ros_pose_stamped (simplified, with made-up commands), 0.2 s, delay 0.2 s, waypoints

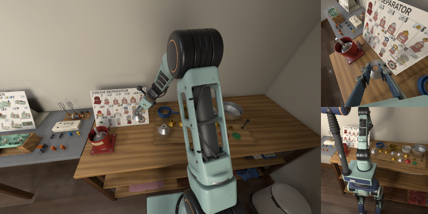R 569 226 217, 22 54 -81, 93 -38 0, 27. Base. Camera 3 126 760, 74 -8 -67, -11 -99 0
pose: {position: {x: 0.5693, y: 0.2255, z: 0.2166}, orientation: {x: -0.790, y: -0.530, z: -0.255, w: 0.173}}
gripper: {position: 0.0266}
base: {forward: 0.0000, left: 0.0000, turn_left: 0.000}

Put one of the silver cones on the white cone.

pose: {position: {x: 0.5357, y: 0.3215, z: 0.2446}, orientation: {x: -0.790, y: -0.531, z: -0.254, w: 0.171}}
gripper: {position: 0.0210}
base: {forward: -0.0006, left: -0.0003, turn_left: 0.000}
